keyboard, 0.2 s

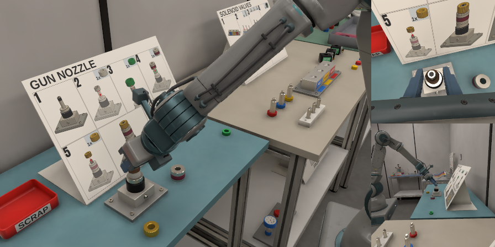R -109 442 583, -46 77 45, 71 1 70, 35. Camera 547, 0 51 86, 100 0 0

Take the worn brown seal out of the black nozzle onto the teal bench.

> x32
